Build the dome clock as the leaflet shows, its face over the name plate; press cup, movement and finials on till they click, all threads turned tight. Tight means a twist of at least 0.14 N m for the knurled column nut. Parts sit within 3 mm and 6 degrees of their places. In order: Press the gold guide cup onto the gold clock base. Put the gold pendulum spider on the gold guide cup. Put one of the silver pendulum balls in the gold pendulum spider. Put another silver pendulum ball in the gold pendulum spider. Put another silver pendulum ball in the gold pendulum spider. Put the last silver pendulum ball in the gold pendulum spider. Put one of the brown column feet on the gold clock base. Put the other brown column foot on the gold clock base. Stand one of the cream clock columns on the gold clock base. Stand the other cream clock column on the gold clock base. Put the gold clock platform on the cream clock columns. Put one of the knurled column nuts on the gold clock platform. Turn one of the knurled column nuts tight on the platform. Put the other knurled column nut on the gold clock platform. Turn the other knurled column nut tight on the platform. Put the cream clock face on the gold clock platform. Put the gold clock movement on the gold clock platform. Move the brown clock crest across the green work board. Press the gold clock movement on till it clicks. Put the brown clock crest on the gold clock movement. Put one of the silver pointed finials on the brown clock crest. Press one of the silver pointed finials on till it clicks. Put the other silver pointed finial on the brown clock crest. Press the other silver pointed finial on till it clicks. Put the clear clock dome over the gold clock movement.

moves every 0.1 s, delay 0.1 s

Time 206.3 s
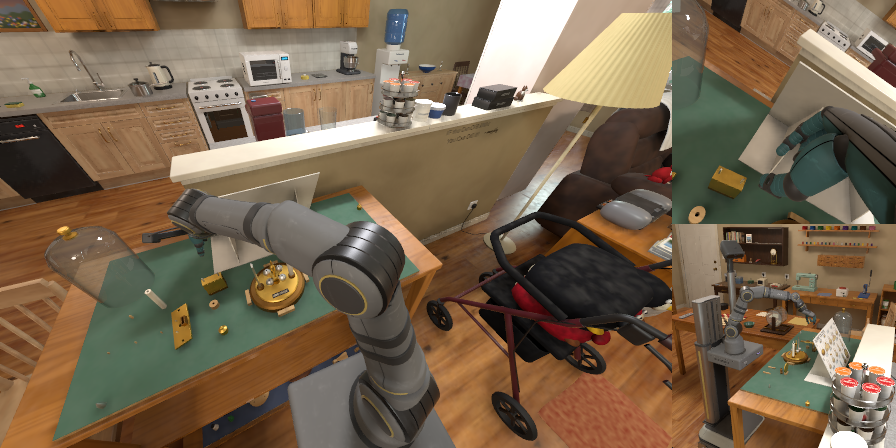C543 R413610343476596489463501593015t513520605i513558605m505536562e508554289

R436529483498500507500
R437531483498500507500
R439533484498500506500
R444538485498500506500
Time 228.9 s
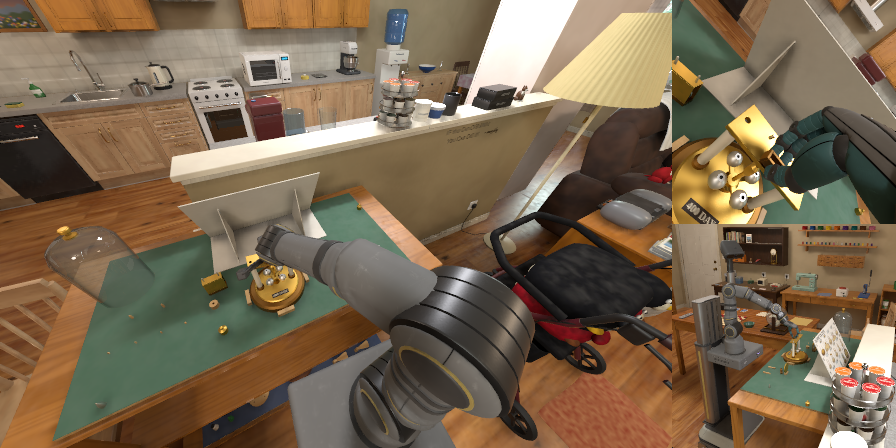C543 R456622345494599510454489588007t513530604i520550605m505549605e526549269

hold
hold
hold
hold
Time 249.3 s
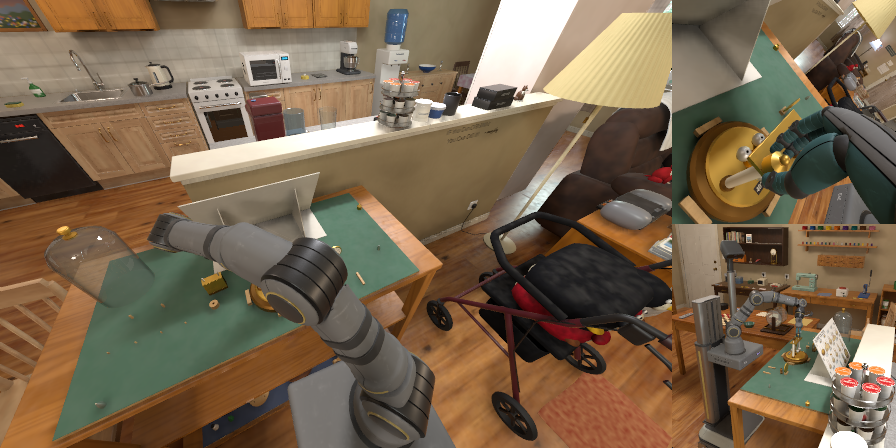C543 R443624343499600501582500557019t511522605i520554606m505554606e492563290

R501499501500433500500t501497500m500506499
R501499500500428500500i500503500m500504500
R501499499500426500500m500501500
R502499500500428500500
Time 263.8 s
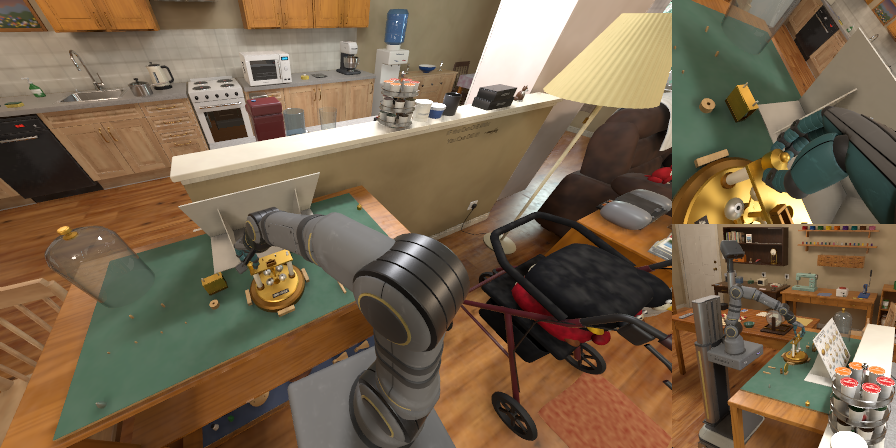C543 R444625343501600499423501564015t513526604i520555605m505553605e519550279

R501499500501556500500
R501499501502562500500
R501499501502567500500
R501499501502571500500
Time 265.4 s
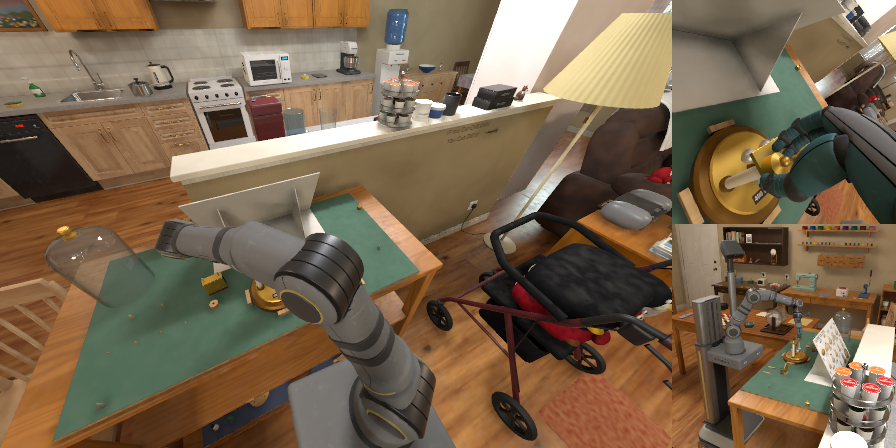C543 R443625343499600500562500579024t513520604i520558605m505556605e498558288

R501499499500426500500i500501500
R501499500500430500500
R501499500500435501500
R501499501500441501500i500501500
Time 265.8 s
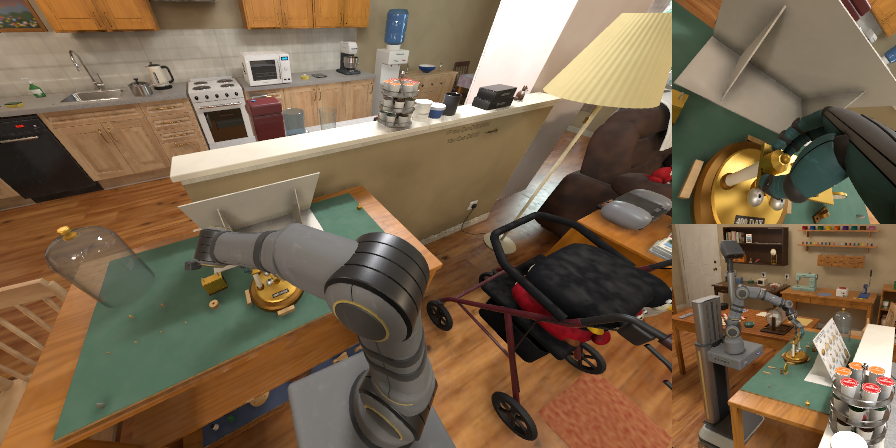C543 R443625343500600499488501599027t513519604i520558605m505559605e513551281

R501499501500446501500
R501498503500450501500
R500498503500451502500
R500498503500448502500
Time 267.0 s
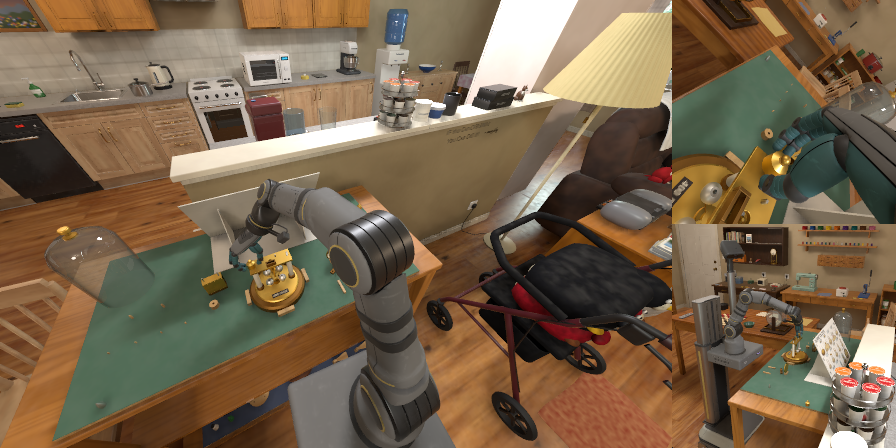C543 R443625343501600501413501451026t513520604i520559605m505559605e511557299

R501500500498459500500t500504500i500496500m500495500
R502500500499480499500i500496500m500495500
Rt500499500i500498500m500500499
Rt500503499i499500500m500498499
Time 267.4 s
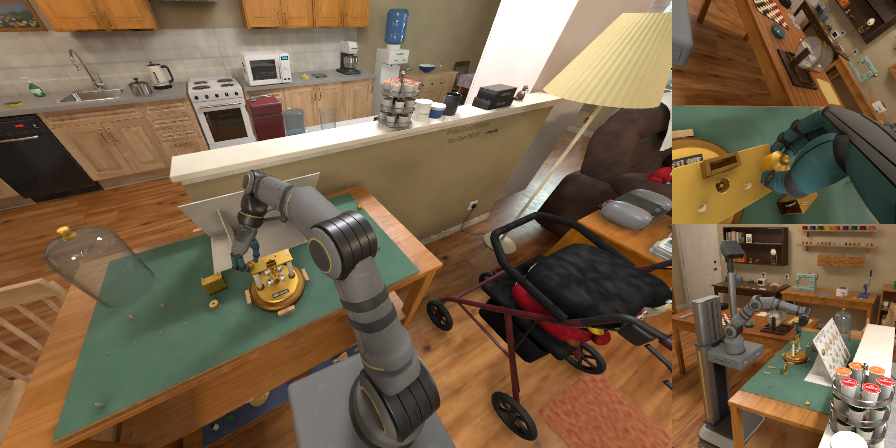C543 R443625343500600500451500413017t513524605i520554605m505553606e503566309

Rt501508498i499499499m500496498
hold
R501500501500503500500i500497499m500495498
R501499501500509500500
R501499500500527500500
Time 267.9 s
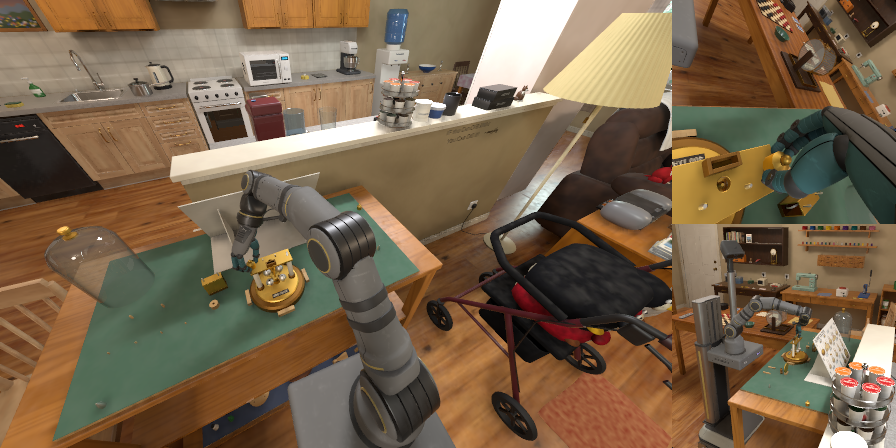C543 R443625343501600500452500412016t513525604i520554605m506554605e503566309

R501499500500547500500
R501499500500563500500
R501499501500571501500t501508498m499494498
R502499501500574501500t501509497
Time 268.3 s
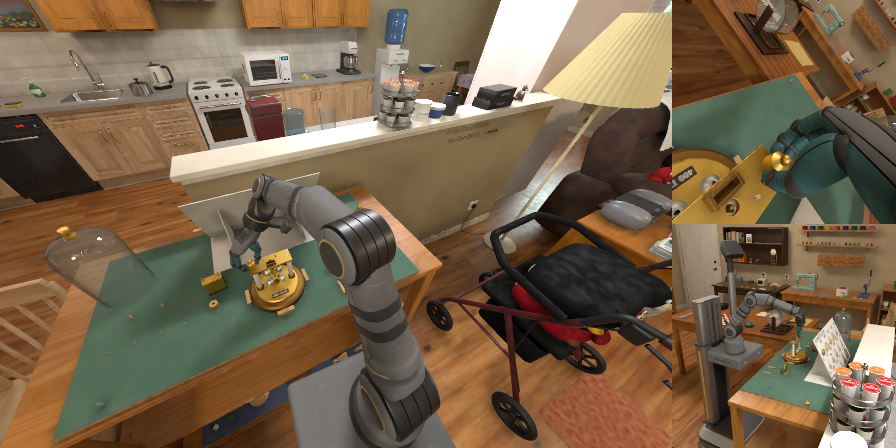C543 R443625343501600500417501444016t513525604i520553605m506554605e508560302

R502499501500574501500t501510497i499497499m500493498
R502499501500569500500m500494498
R502500501500564500500i499496499
R502500501501558500500
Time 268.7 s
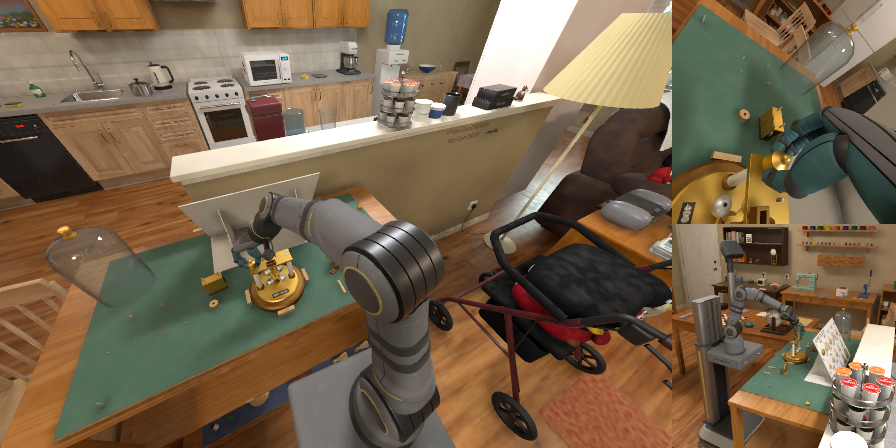C543 R443625343501600499402501519016t513526604i520554605m505554605e516552287

R501499501501553500500
R501499501501550501500t500507498
R501499501501549501500
R501499501501552500500
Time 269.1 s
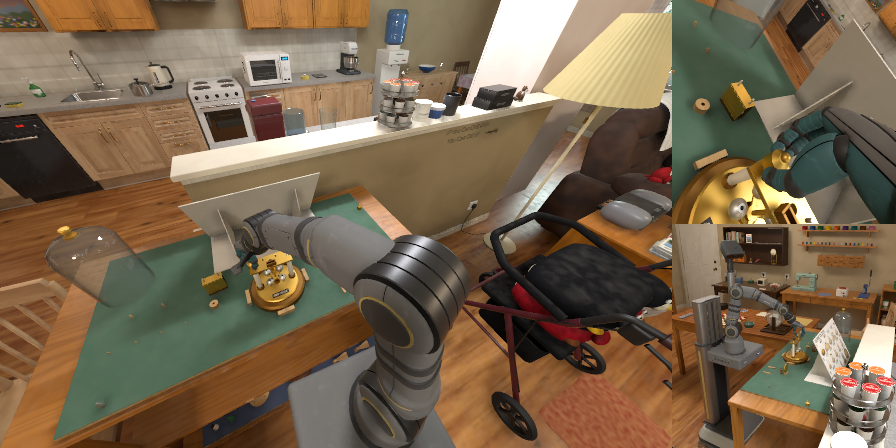C543 R443625343500600498428501569015t514526604i520555605m505554605e519550279

R501499501501556500500
R501499502501562499500
R501499502502568499500
R501499502502572499500
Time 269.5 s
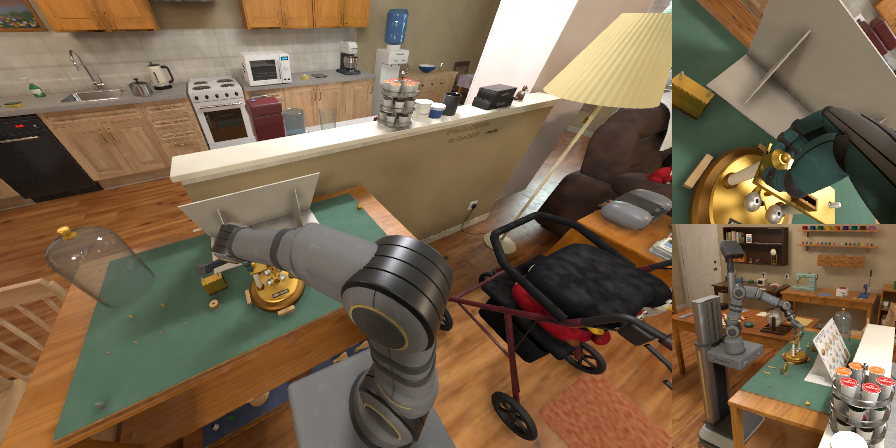C543 R443625343499600498480502598015t514526604i520555605m505553605e516551279

R501499502502574499500t498508498i499495499
R502499502501574499500
R502499501501573499500t499508498i499497499m500496498
R502499500501557499500t501504499i500499499m500499499
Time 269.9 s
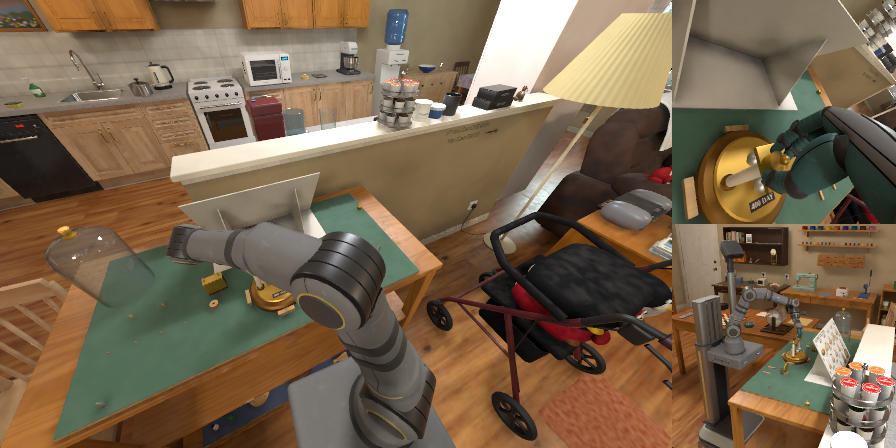C543 R443625343499600499555501583016t512524604i520553605m505552605e502556286

R502500500500537499500t502501500i500501500m500501500
R501500501500515499500t502500499i500502500m500502500
R501500501500499500500t502499499i500503500m500503500
R500500501500477500500t502499499i500503500m500503500
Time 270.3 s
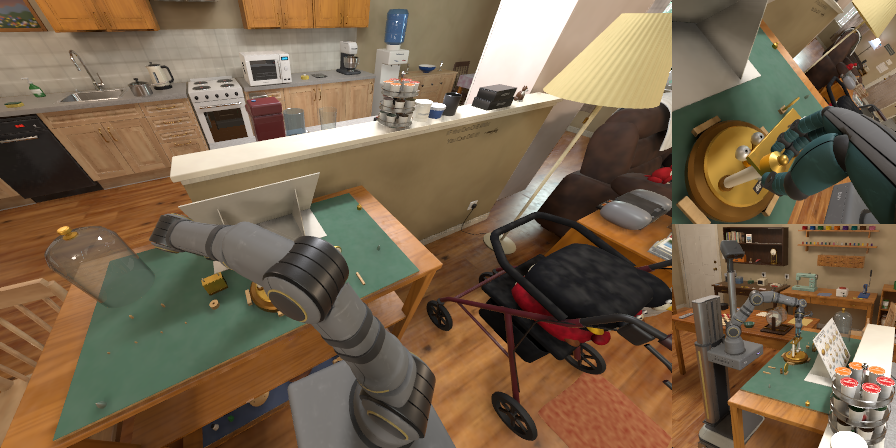C543 R443625343500600500584500555019t512522604i520554605m505553605e492563291

R500500501500456500500t501498500i500504500m500504500
R501499501500438500500i500502500
R501499500500429500500m500503500
R501499500500426500500i500501500m500503500
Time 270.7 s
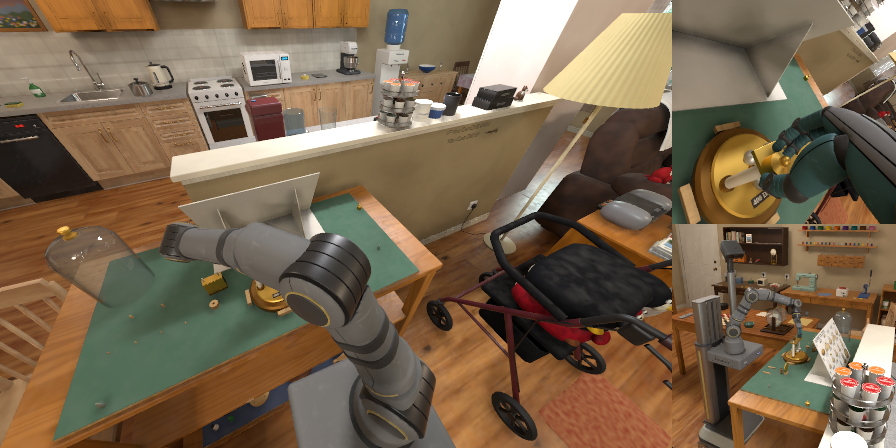C543 R443625343500600500552500585025t513520604i520558605m505557605e498558288

R501499499500426500500i500501501
R501499500500430500500
R501499500500436501500i500501500
R501499501500442501500
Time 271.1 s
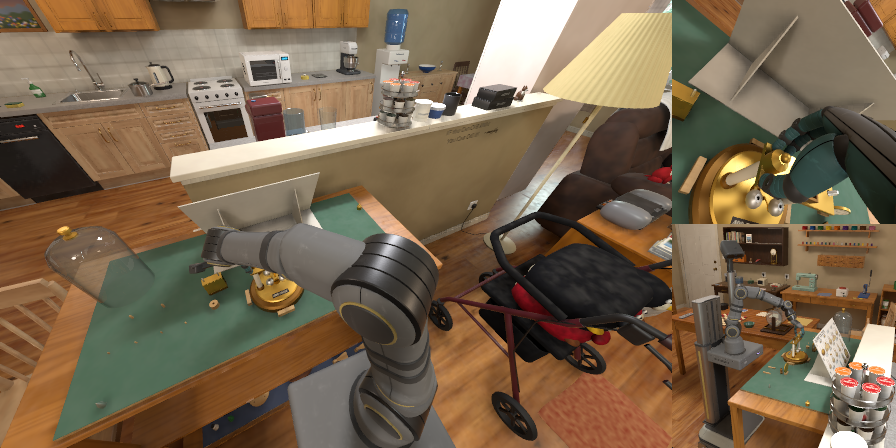C543 R443625343501600499477501597027t513520604i520559605m505560605e513551281

R501499502500447501500
R501498502500450501500
R501498503500451501500
R500498503500448502500
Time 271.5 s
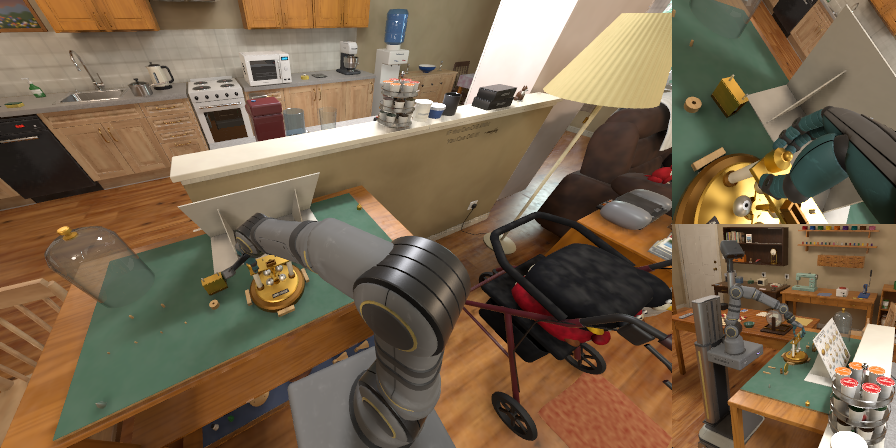C543 R444625343502600499427502569028t513520604i520559605m505560605e519550279

R499498503500444502500
R498498502499437502500
R498498501499432502500
R499498501499428502500
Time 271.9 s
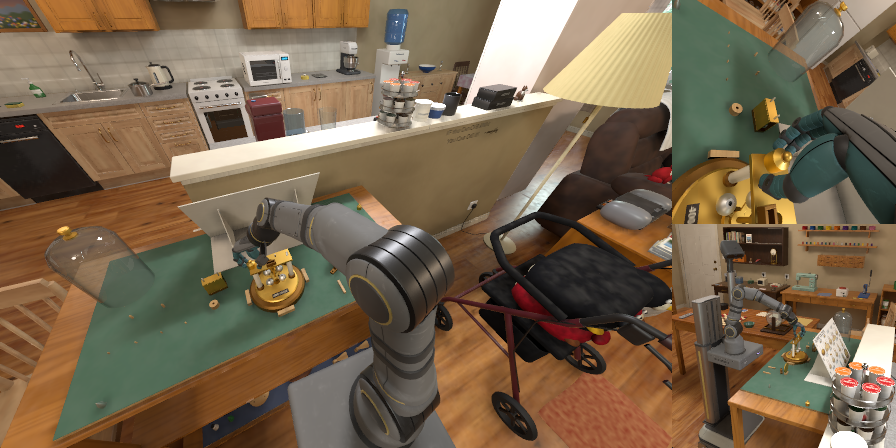C543 R444625343502600500401502515028t513520604i520560605m505560605e517551284

R500499501499426502500t499499500i500501500
R500499501499425501500t499504500i500497500m500496500
R501500501499425501500e467538550
R501500501498439500500m500496500
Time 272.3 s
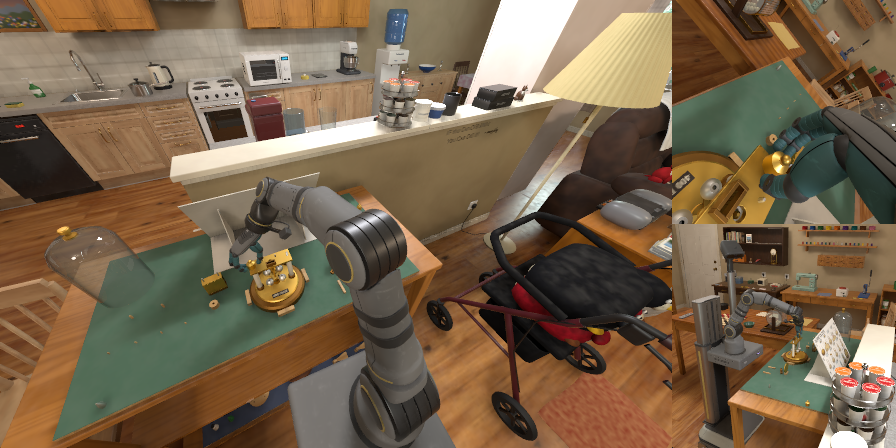C543 R443625343501600501420501441025t512521604i520559605m505558605e510558299

R502500501498461500500t500503500i500497500m500496500
Rt500503500i500497500m500496500
Ri500497500m500498500
Rt500498500i500496500m500501500
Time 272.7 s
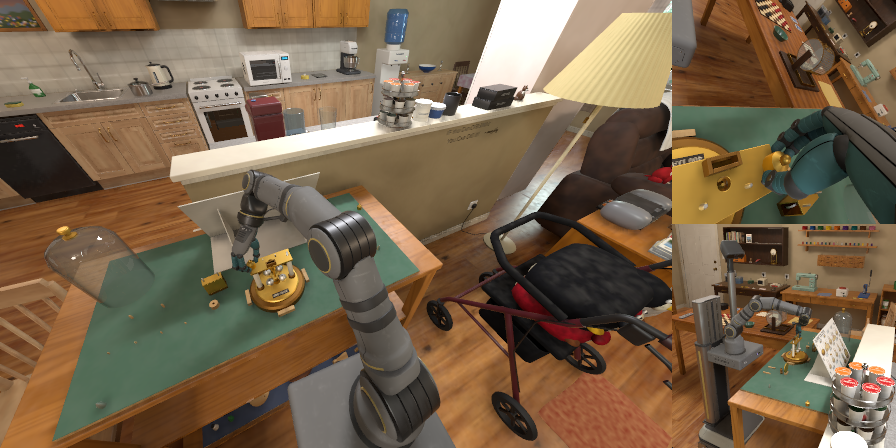C543 R443625343500600500452500412018t512524604i520555605m505555605e503566309

hold
R501500501500501500500t501502500i500501500m500498500
R501500501501503500500t501507499i499499499m500496499
R501500501501510500500t501511498i499497499m500494498
R501500500500529500500t500507498i500497499m500496498
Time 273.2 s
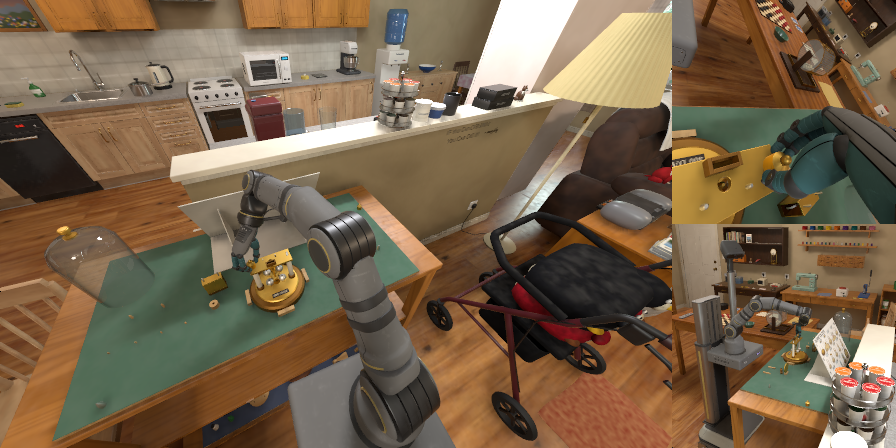C543 R443625343500600500452500413017t513525604i520554605m505555605e503566309

R501500500500549500500m500495498
R501499500500565500500
R501499501500572500500m500496499
R501499501500574500500t501507499m500495499
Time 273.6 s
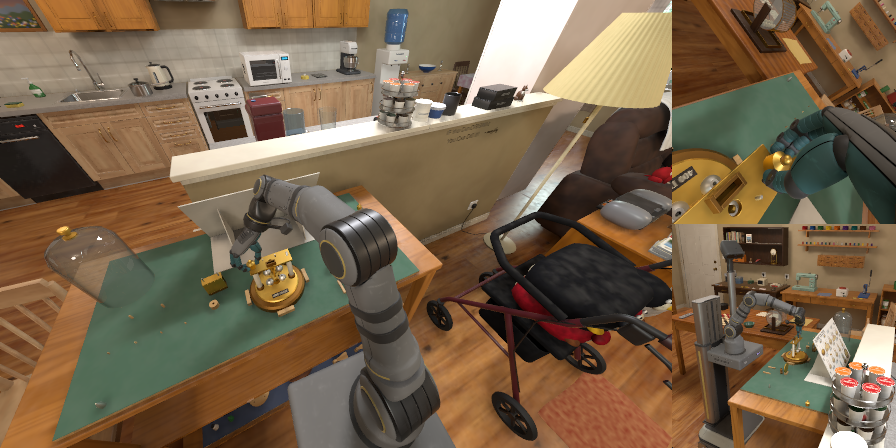C543 R443625343501600500416501446016t512525604i520553605m506554605e508560302

R502499501500573501500t501508498i499497499
R502499501500568501500t501509498i499496499m499494498
R502500501500563500500
R502500502501557500500
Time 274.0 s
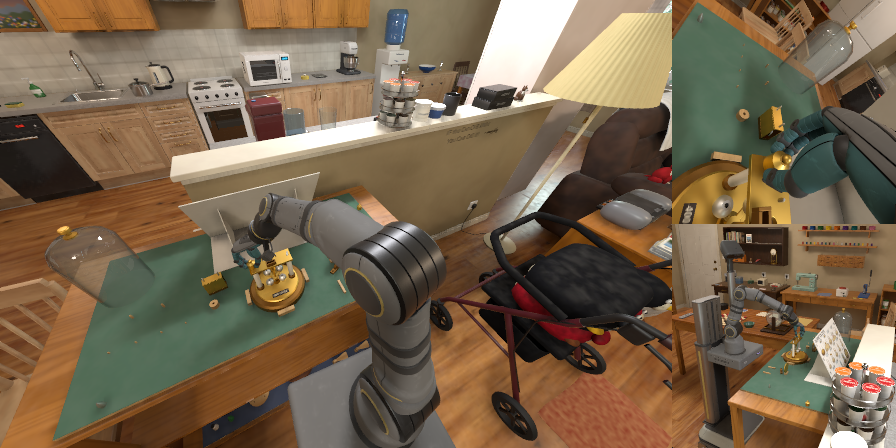C543 R443625343501600499402501520016t513526604i520554605m505555606e516552286

R502500502501553500500m500493497
R501500501501550501500
R501500501501549501500
R501499501501551500500
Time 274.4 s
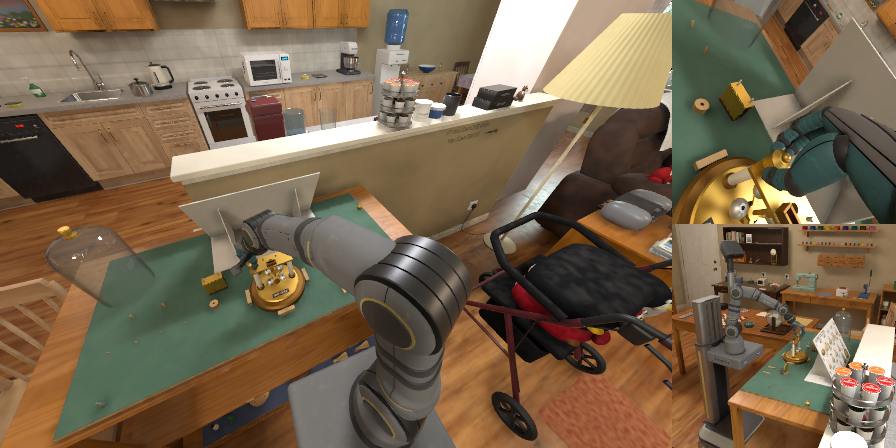C543 R443625343500600498429501570015t514527604i521555605m505555605e519550279

R501499502501554499500
R502499502501561499500
R502499503502567499500
R502499502502572499500
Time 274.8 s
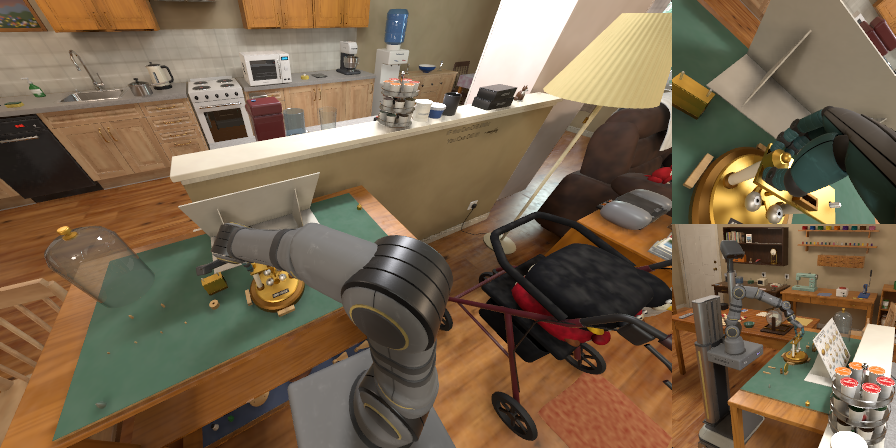C543 R443625343499600498480502598015t514527604i521555605m506555605e516551279

R502499502502574499500
R501499502501574499500m500496499
R501499501501573499500t499508497i499496499m500497499
R502500501501558499500t500504499i500499500m500499500
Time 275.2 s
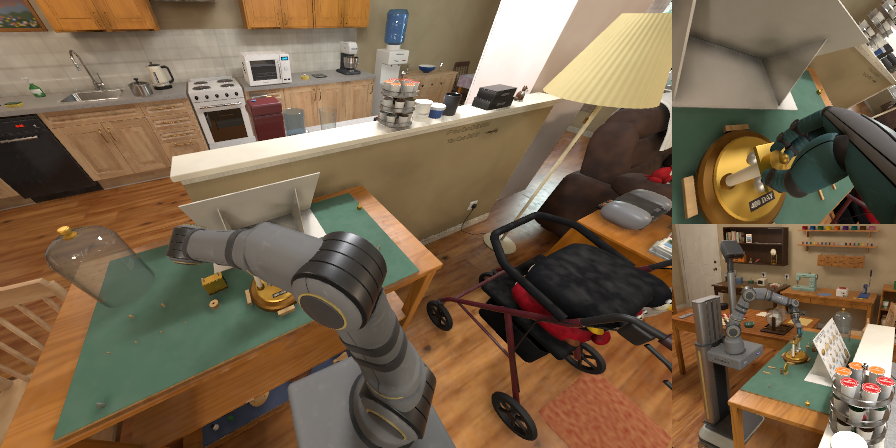C543 R443625343499600499555501584016t513525604i520553605m505552605e502556286

R502500501500538499500t501501500i500501500m500501500
R502500501500515499500t502500500i500502500m500502500
R501500501500499500500t502500500i500503500m500503500
R500500502500477500500t502499500i500504500m500503500
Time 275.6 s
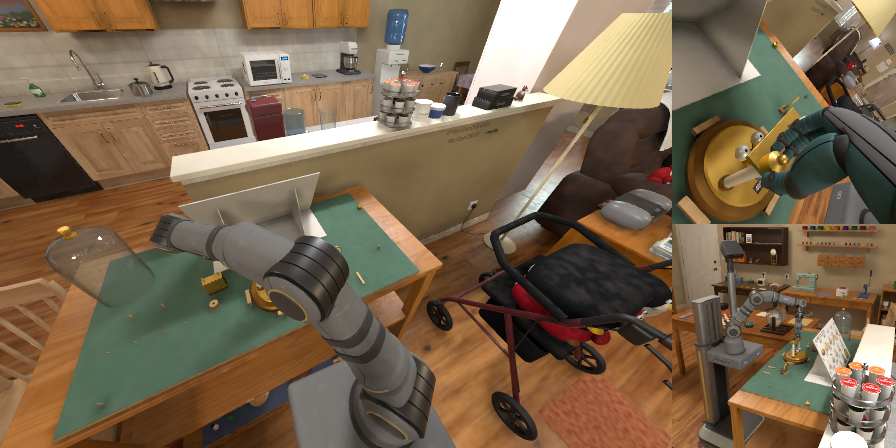C543 R444625343500600500584500554019t512522605i520555605m506553605e492563291

R500500502500455500500t502498500i500504500m500504500
R501499501500438500500i500502500
R501499500500429500500
R501499499500427500500
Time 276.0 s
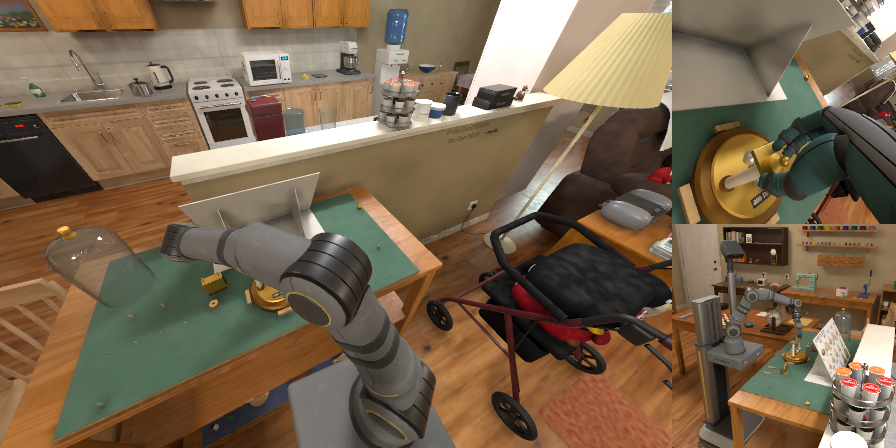C543 R443625343499600500552500585025t514520605i520558605m506558605e499558288

R501500500500426500500t500499500
R501499500500430500500t499499499i500501500m500501500
R501499500500436501500t499499500
R501499500500442501500
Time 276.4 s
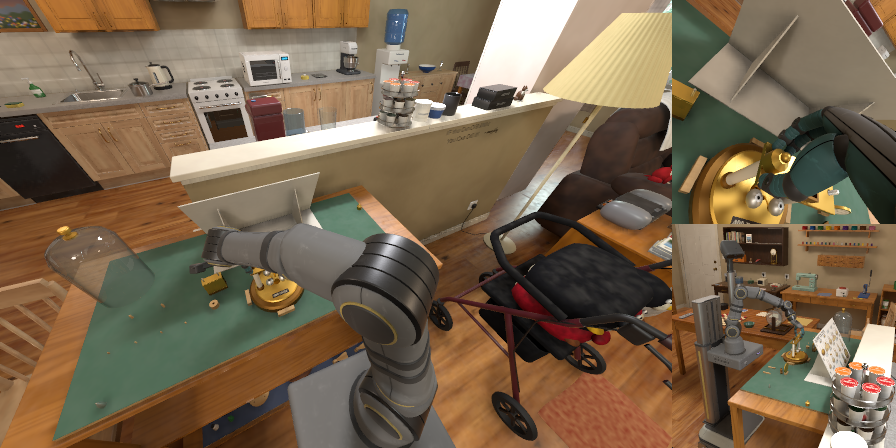C543 R443625343501600499477501597027t514520604i520559605m506558605e513551281

R501499502500447501500
R501499503500450501500m500501501
R500499503500451501500i500500501
R500499503500448501500
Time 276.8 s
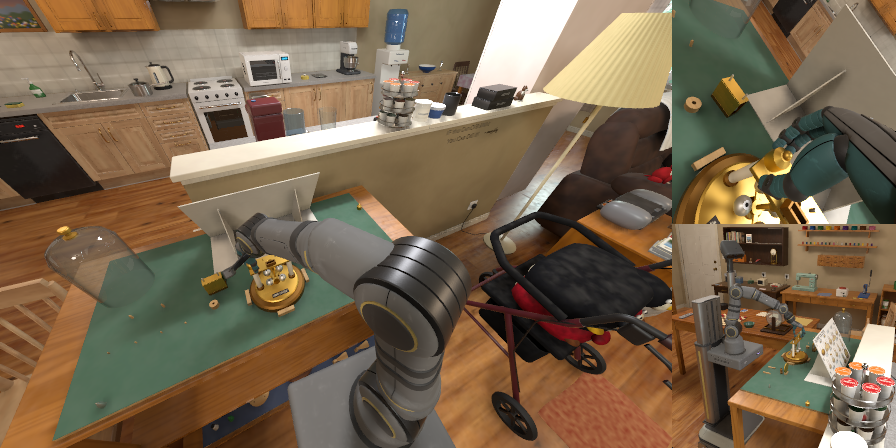C543 R444625343502600499427502569028t513519605i520559605m506559605e519550279

R499499502500443502500
R499498502500437502500m500501500
R498498501500431502500
R499499501499428502500
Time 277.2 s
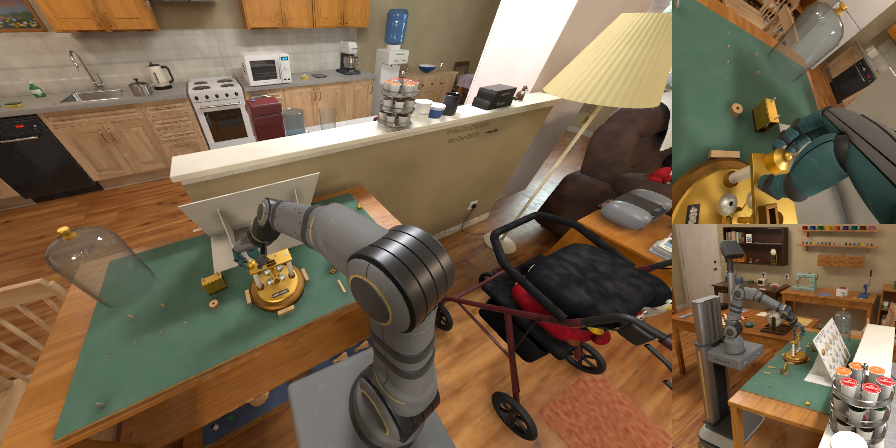C543 R444625343502600500401502516028t513519605i520559606m505559605e517551284

R499499501499426501500t500502500i500498500
R501500501499425501500t500506500i500493500m500495500
R501500501499425500500e467537550
R502500501499439500500t500505500i500493499m500495500
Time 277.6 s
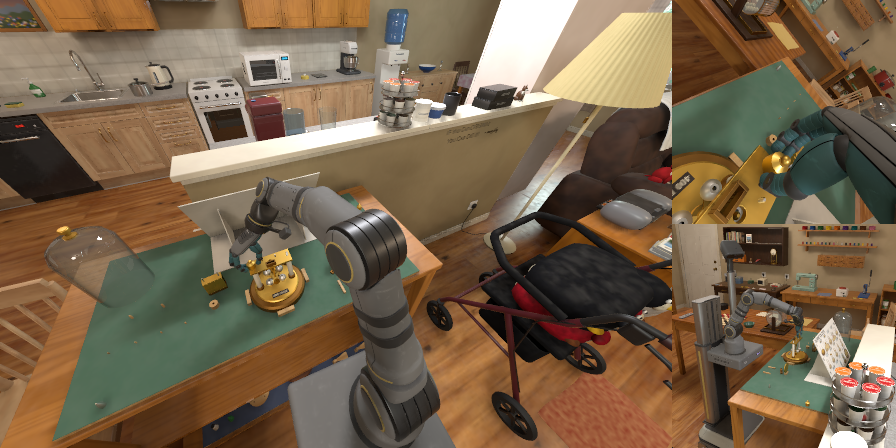C543 R443625343501600501419501441022t513522605i520556606m505557605e510558299

R502500501499461500500t500505500i500493499m500495500
Rt499500500i500498500m500495500
Rt500503499i499498499m500499499
Rt500507498i499496499m500498499
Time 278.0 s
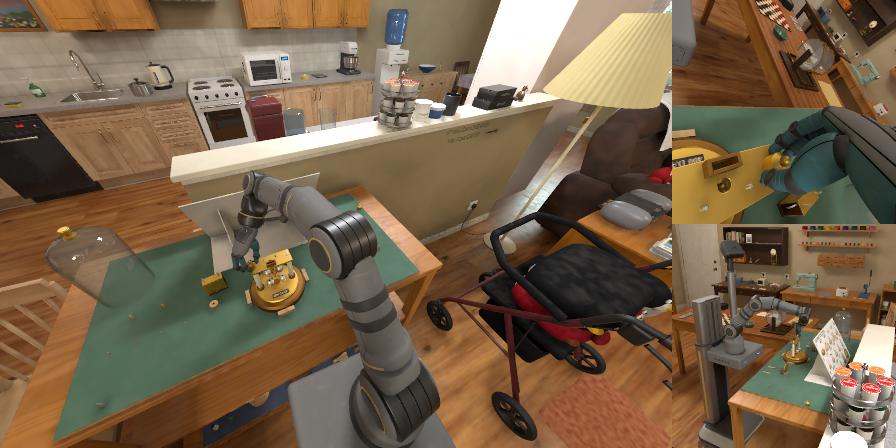C543 R443625343500600500452500412017t513524605i521552606m505554606e503566309

Rt500512497i499494498m500496498
Rt500508498i499495499m500496499
R501500501500503500500
R501500500500510500500m500496498
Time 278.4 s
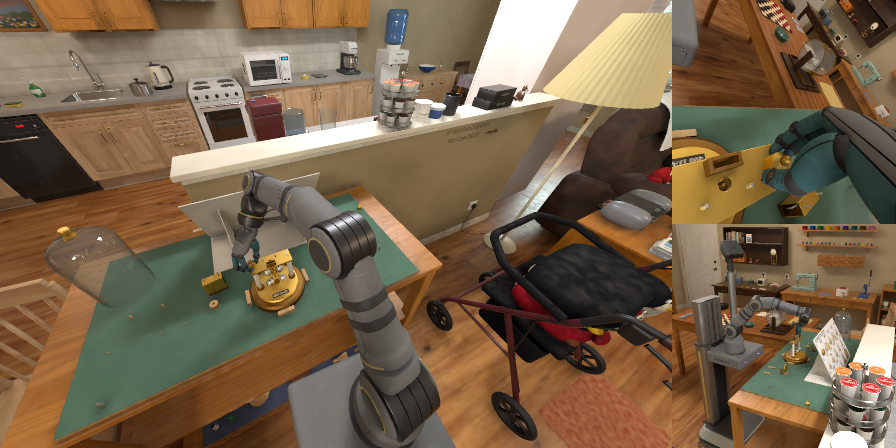C543 R443625343500600500452500412015t513525605i521552606m505554605e503566309

R501500500500529500500i499495498
R501500501500549500500
R501500501500564500500
R501499501500572500500
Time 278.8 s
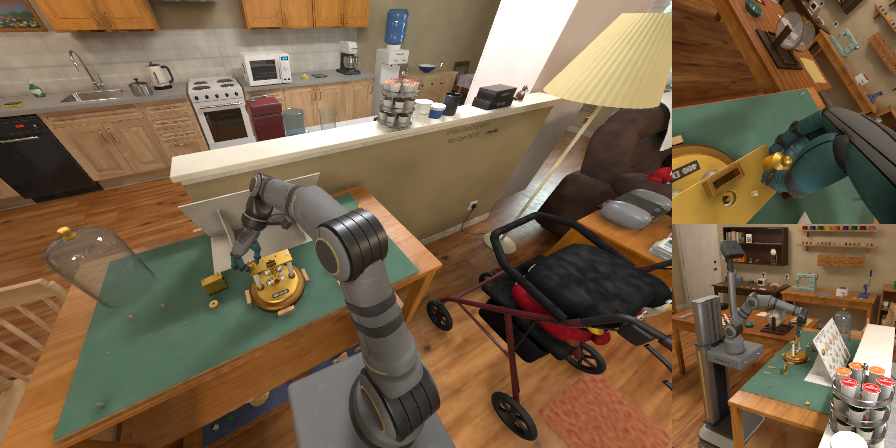C543 R443625343501600500428500431015t512525605i521551605m506554605e506562305

R501499501500574500500t501509498
R501500502500573500500t502510497m500495498
R502500502500568500500t502511496i498494498
R502500502501563500500t502510497
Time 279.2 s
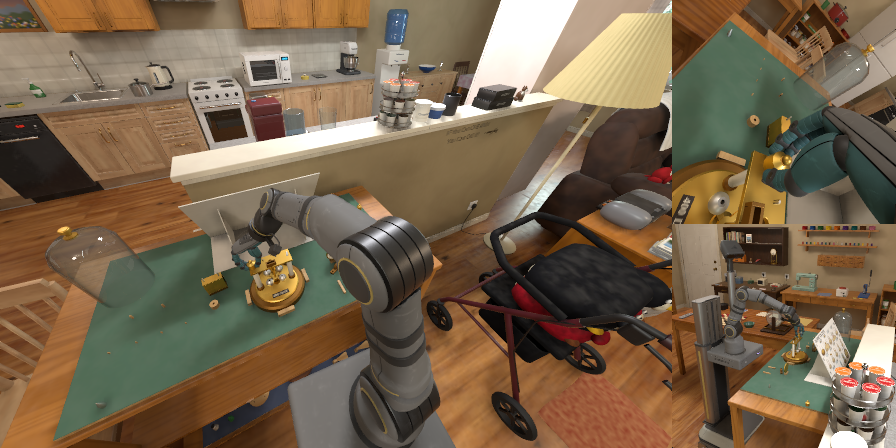C543 R443625343501600499400501502015t513526604i521552605m506554605e514553290

R502500502501558500500m499494498
R502499502501553501500
R501499502501550501500
R501500502501549501500
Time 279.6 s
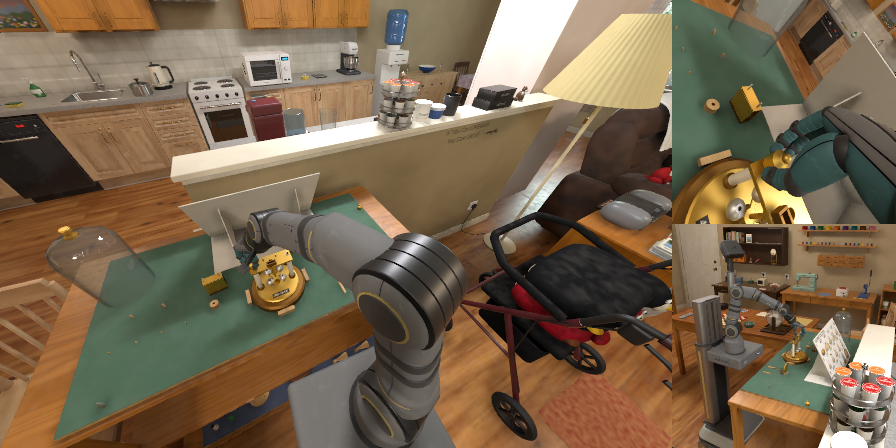C543 R444625343501600499420502561015t514527604i521553606m505555605e519550280

R501500502501552500500
R501499502501556500500
R502499503501563499500t499508498i499491498
R502499503502568499500
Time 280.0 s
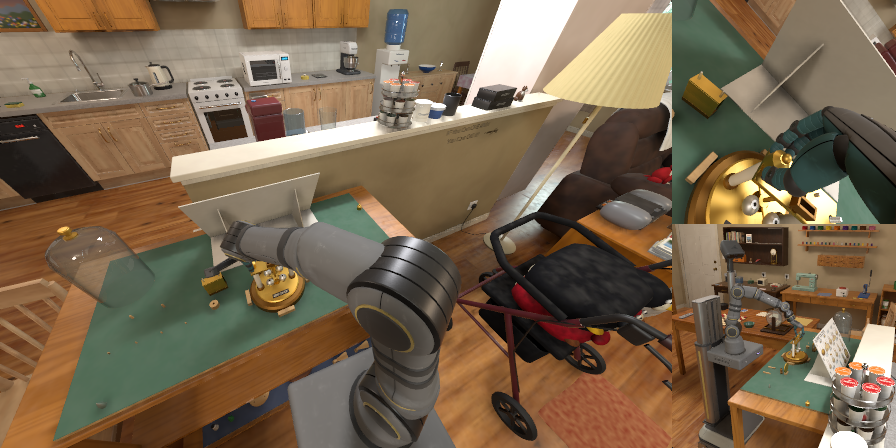C543 R443625343499600498464502593015t514527604i520553606m505554605e517550279

R503499503502572499500
R503499502502574499500
R503499502501575499500t499511497i498494498m500496499
R503499501500573499500t499509497i498495498m500498499
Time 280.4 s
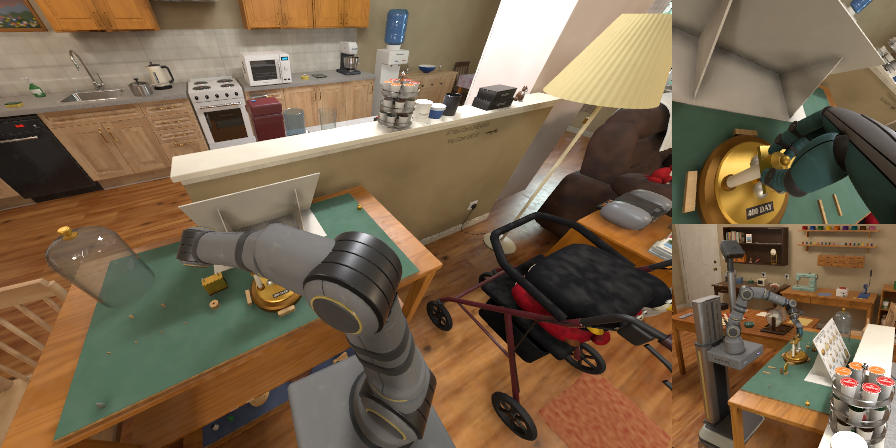C543 R443625343498600499539501592015t514524605i521551606m505552604e506554284

R502500500500556498500t500504499i499499500m500499500
R502500500500536498500t501501500i501501500m500501500
R502500500500514499500t501500500i501502500m500502500
R501500500500497500500t501499500i500502500m500503500
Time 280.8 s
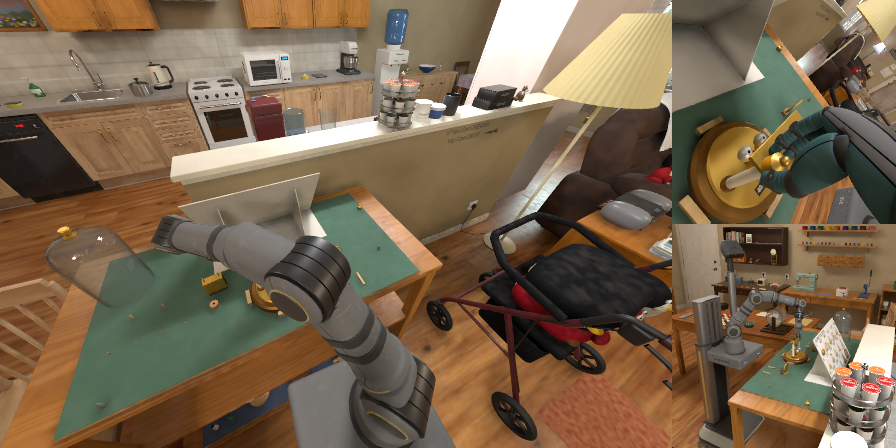C543 R444625343499600500583500556018t513522605i521552606m505553605e493562290

R501500501500475500500t501499500i500503500m500503500
R501500501500453500500t500496499i500506500m500505500
R501499501500437500500i500507500
R501499500500429500500t499497500i499505500
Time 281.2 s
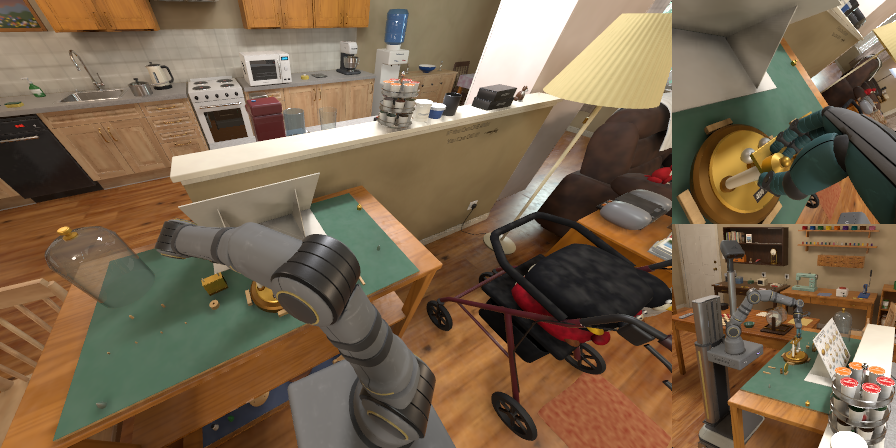C543 R443625343499600500566500576025t514520605i521556605m505558605e495560289

R501499500500427500500t499500500
R501500499500426500500m501501501
R501499499500431500500
R501499499500436501500
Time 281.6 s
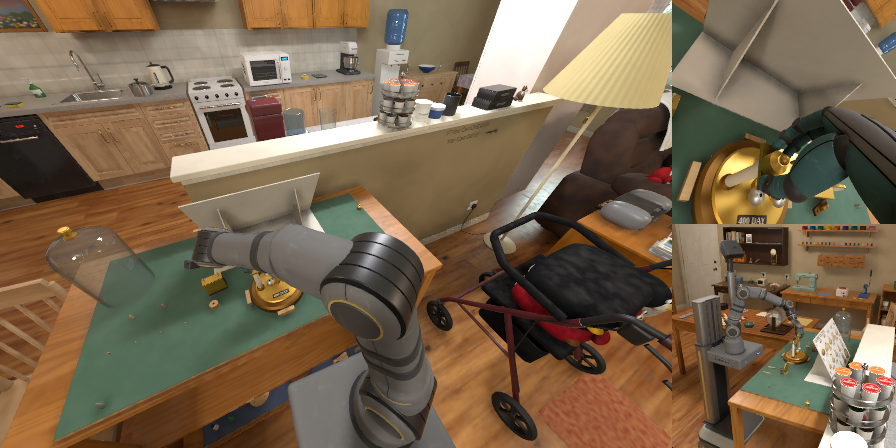C543 R443625343500600499493501600028t513519604i520560605m505559605e510552282

R500500501500442501500
R500500502500447501500
R500500503501451501500i500499500
R501500503501452501500m499501500
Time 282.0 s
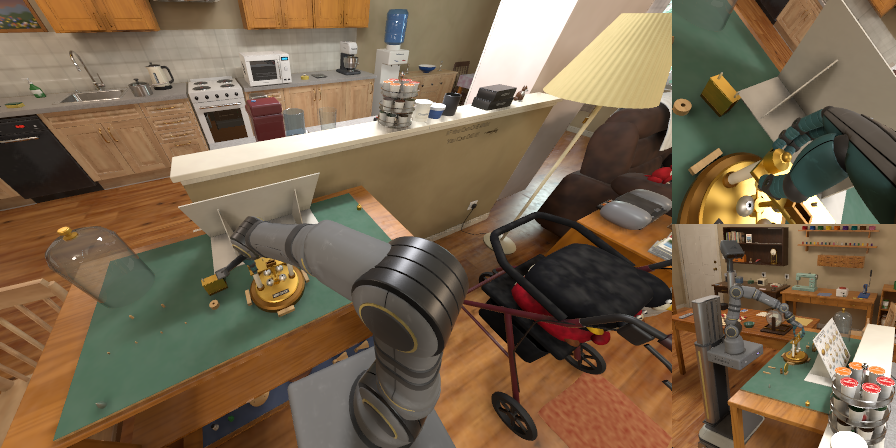C543 R443625343501600499436502576028t513519604i520560605m506559605e518550279

R500500503500449501500
R500499502500444501500
R498499502499438501500
R498499501499432502500
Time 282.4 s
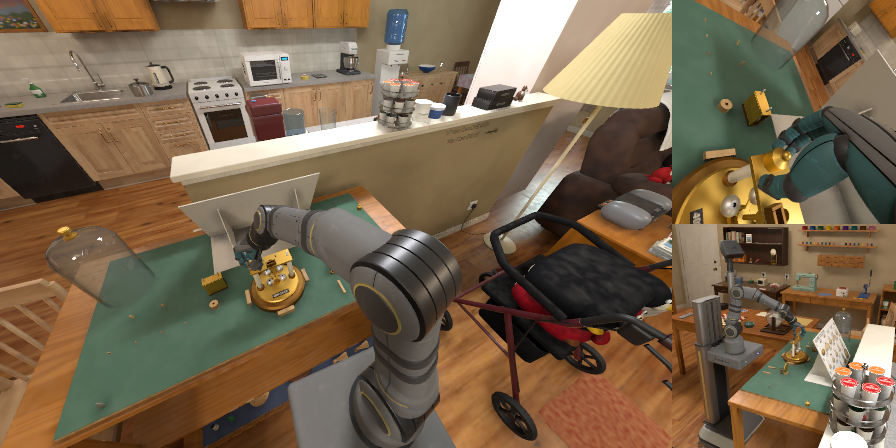C543 R444626343502600500405502532028t513519604i520559605m505559605e518551282

R498499501499428502500m501502501
R500499501499426502500i500499500m501501500
R501499501499425501500t500505500i500494500m500495500e470532551
R501499501499425500500
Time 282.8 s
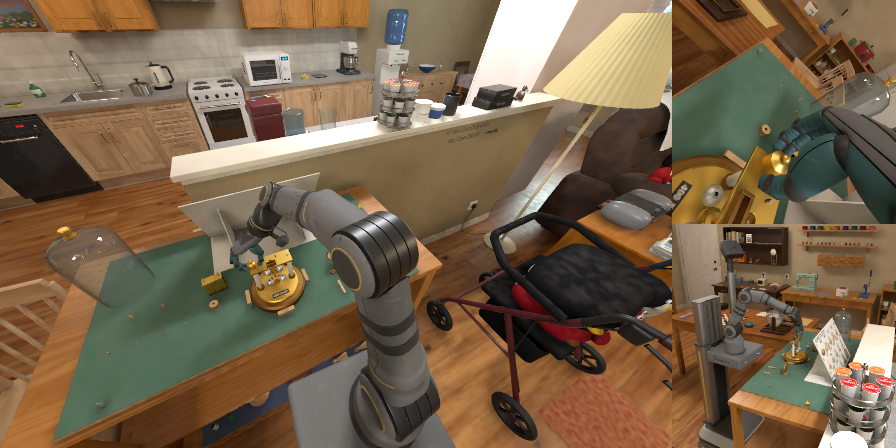C543 R443625343501600501409501458028t513519604i520558605m506560605e512555295

R502500500499439500500i500494500m500495500
R502500500499461499500t500504500i500499500m500495500
Rt499504500m500495500
Rt499500500i500497499m500499500
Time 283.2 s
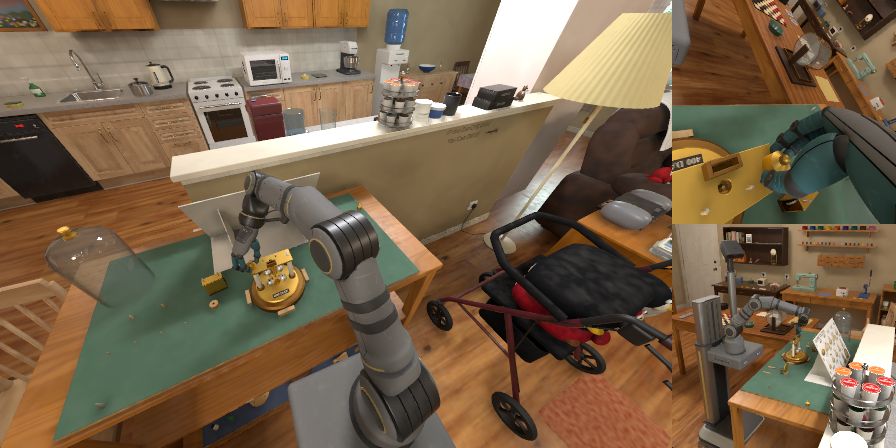C543 R443625343500600500450500413018t513524605i520555606m505554606e504565308

R501500501500498500500t500503499i499494499m500498499
Rt501507498i499493499m500497498
Ri499495499
hold
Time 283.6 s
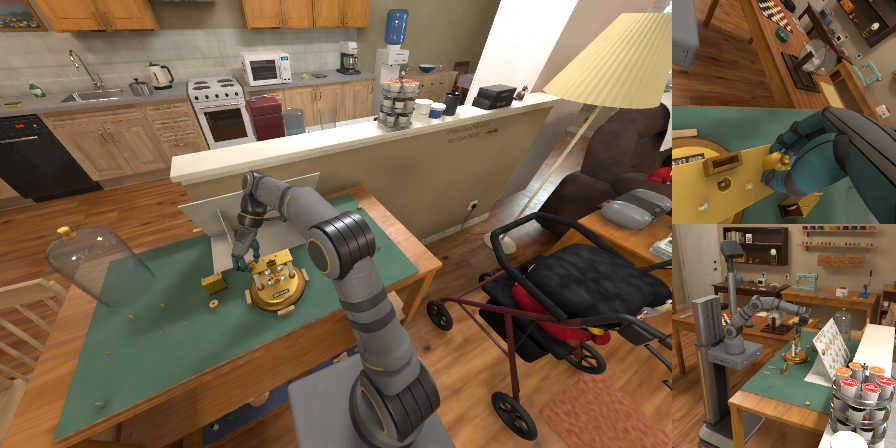C543 R443625343500600500453500412016t513525604i520553606m505554605e503566309

R501500501500501500500t500508498i499495498m500496498
R501500501500503500500t501511497i499493498m500494498
R501500501500508500500t501512496i499492497m500494497
R501500501500518500500m500494498
R501499501500529500500
R501499501500536500500t501513495i498492497m500493497
